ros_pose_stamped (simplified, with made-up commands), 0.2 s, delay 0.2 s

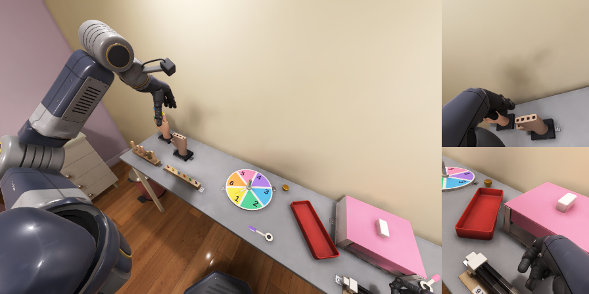R 247 -435 61, -7 49 -87, 99 15 0, 24, tips 16 20 106, 17 74 107, 7 44 74, -10 40 66, -21 39 59. L 485 336 395, 0 0 -100, -99 -16 0, 96, tips 15 12 123, 21 -106 124, 4 -106 125, -13 -107 122, -28 -104 102. Base. Camera 111 25 655, 70 22 -68, 30 -95 0
right_pose: {position: {x: 0.2474, y: -0.4352, z: 0.0614}, orientation: {x: -0.629, y: -0.733, z: -0.169, w: 0.196}}
right_gripper: {position: 0.0240}
right_thumb: {thumb_x: 0.0162, thumb_y: 0.0198, thumb_z: 0.1063}
right_index: {index_x: 0.0166, index_y: 0.0738, index_z: 0.1075}
right_middle: {middle_x: 0.0067, middle_y: 0.0437, middle_z: 0.0737}
right_ring: {ring_x: -0.0098, ring_y: 0.0402, ring_z: 0.0662}
right_little: {little_x: -0.0210, little_y: 0.0394, little_z: 0.0594}
left_pose: {position: {x: 0.4849, y: 0.3362, z: 0.3953}, orientation: {x: 0.763, y: -0.646, z: 0.001, w: 0.001}}
left_gripper: {position: 0.0960}
left_thumb: {thumb_x: 0.0150, thumb_y: 0.0120, thumb_z: 0.1231}
left_index: {index_x: 0.0211, index_y: -0.1056, index_z: 0.1242}
left_middle: {middle_x: 0.0040, middle_y: -0.1062, middle_z: 0.1253}
left_ring: {ring_x: -0.0126, ring_y: -0.1069, ring_z: 0.1215}
left_little: {little_x: -0.0282, little_y: -0.1044, little_z: 0.1022}
base: {forward: 0.0000, left: 0.0000, turn_left: 0.000}

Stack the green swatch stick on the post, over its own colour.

right_pose: {position: {x: 0.2224, y: -0.5296, z: 0.0431}, orientation: {x: -0.626, y: -0.735, z: -0.168, w: 0.197}}
right_gripper: {position: 0.0239}
right_thumb: {thumb_x: 0.0159, thumb_y: 0.0199, thumb_z: 0.1063}
right_index: {index_x: 0.0159, index_y: 0.0741, index_z: 0.1074}
right_middle: {middle_x: 0.0067, middle_y: 0.0437, middle_z: 0.0738}
right_ring: {ring_x: -0.0099, ring_y: 0.0401, ring_z: 0.0660}
right_little: {little_x: -0.0207, little_y: 0.0394, little_z: 0.0594}
left_pose: {position: {x: 0.4851, y: 0.3359, z: 0.3954}, orientation: {x: 0.763, y: -0.646, z: 0.002, w: 0.002}}
